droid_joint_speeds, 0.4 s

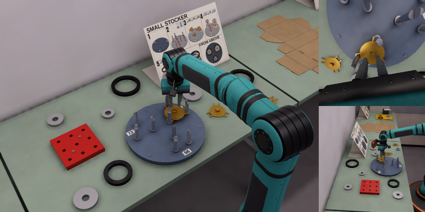R joints -13 -4 111 0 73 23, 590 127 892, 0 0 -100, 16 99 0, 23. Camera -428 429 1899, 70 -16 -69, -24 -97 -2

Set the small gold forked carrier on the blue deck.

[0.38, -0.10, -0.18, 0.00, 0.27, -0.30, 0.64]
